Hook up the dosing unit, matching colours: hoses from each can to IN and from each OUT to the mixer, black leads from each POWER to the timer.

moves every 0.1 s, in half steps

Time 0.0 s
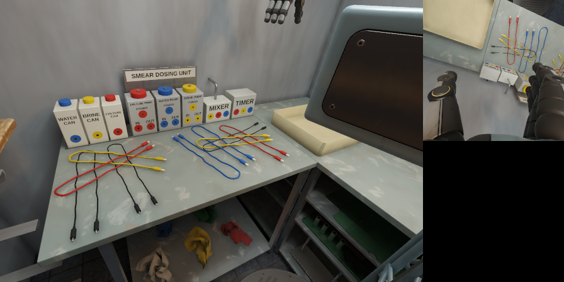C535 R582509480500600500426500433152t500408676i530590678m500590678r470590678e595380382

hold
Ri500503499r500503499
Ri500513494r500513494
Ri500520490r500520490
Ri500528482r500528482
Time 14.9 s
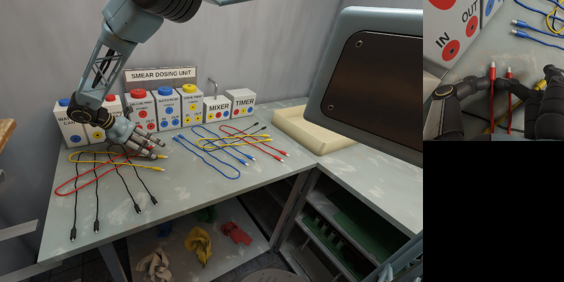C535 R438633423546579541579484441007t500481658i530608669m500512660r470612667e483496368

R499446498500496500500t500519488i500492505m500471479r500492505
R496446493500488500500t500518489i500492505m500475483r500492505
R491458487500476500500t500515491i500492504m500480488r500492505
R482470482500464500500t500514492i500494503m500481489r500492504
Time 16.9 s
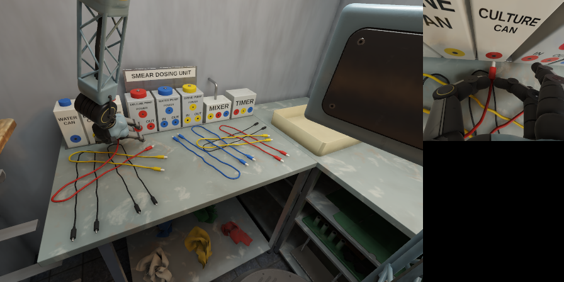C535 R416626421486580559590486541005t500482661i530587679m500511662r470587679e476469358

Ri500516493r500516493
Ri500523488r500523488
Rt500516490i500523487r500523488
Ri500522485r500522486
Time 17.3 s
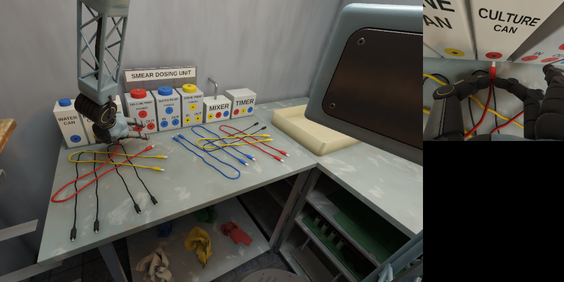C535 R416626421486580559590486541006t500482661i530610668m500511662r470610668e476469358

Rr500516489
Ri500511492r500513489
Ri500507495
Ri500505496
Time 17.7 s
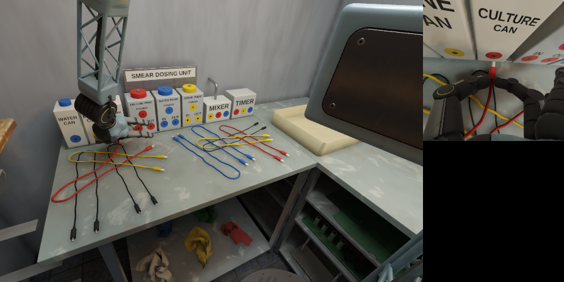C535 R416626421486580559590486541006t500482661i530625657m500511662r470625656e476469358

hold
hold
R501496504504490501500
R502494509508482502500
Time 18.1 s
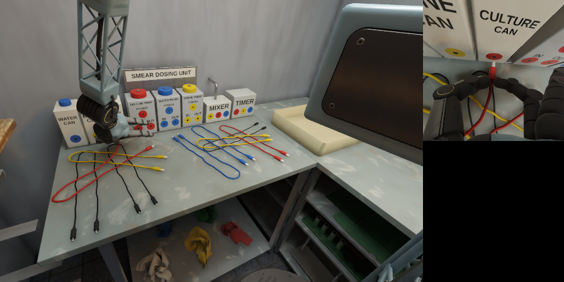C535 R416626421484579559589486543006t500482661i530623659m500511662r470626655e475468358

R499496510505486504500e492496483
R495498511e497502495
R495498511
R497498512
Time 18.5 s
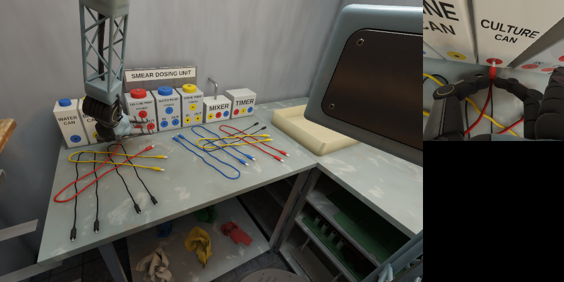C535 R415625424479577560587486548006t500482661i530622659m500511662r470626655e475468357

R500500508
R500500506
R499500510
R498498514
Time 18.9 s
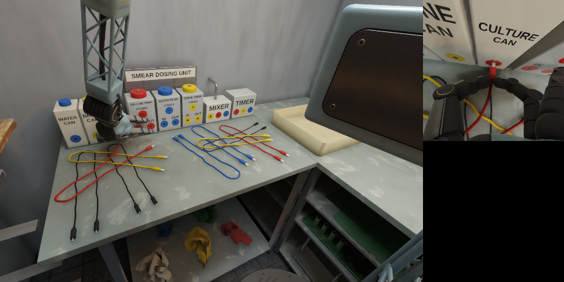C535 R415625425479577560587486548006t500482661i530622659m500511662r470626655e475469357

R498498514
R496498513502500501500
hold
hold
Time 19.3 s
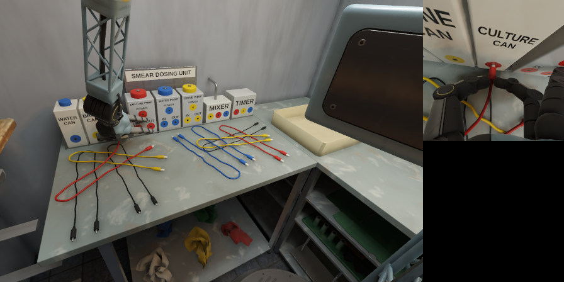C535 R414625425479577560586486548006t500482661i530622659m500511662r470626655e475469357

hold
R501500504t500505497m500499497r500499502
R501500502t500502496i500504496m500505498
Rt500500496m500508498
R504500501502500501500t500499496i500502498m500508498
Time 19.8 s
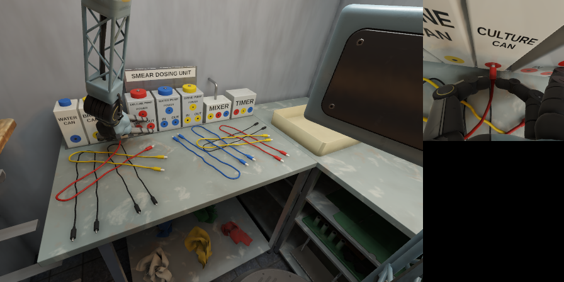C535 R414625426479577560587486548009t500482658i530622659m500514660r470625656e475469358

R505502497515500506500i500503497m500504500
R504504495528500512500m500500501
R500506492536500519500i500505495
R499506489545498524500i500504496
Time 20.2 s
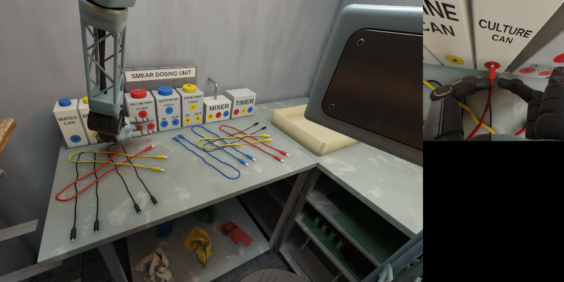C535 R415626425473564572588485545014t500481656i530622660m500518660r470625657e473475352

R501508488547498524500t500500502
R500506487536498519500i500503497e485578450
R500504494523500513500e492552462
Ri500503497
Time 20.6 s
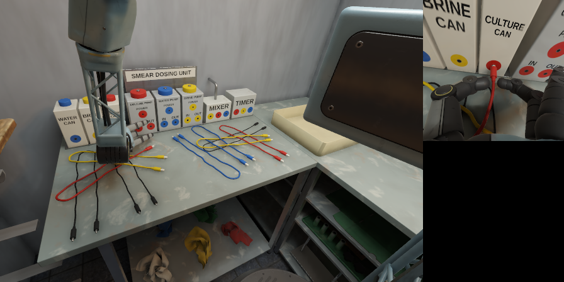C535 R414626424465539585589486543013t500481658i530621660m500517660r470625657e470489343

hold
hold
Ri500503497
Rt500503500i500504497m500497500
Rt500505500m500495500
